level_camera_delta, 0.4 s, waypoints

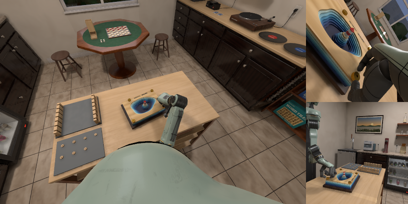R 86 727 499, 16 97 19, -64 -4 76, 16, tips 22 32 129, 23 81 130, 8 52 89, -13 49 79. Base. Camera 796, 0 80 59, 100 0 0

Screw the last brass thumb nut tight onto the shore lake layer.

R498501503512433492499t500499499i500499500m500500500r500500500 B500500500
